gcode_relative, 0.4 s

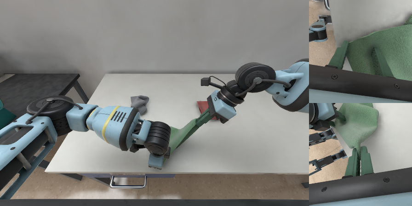R 423 -172 978, -7 42 -90, 93 -29 -21, 4. L 343 -14 817, 3 -2 -100, 98 -20 3, 47. Base. Head 0 46. Camera 192 0 1318, 70 0 -72, 0 -100 0

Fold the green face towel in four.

T1 G91 G1 X0.0 Y0.0 Z0.0 A0.0 B0.0 C0.0 S3.2
T2 G91 G1 X-1.1 Y0.2 Z4.1 A-1.0 B-4.1 C0.1 S47.5
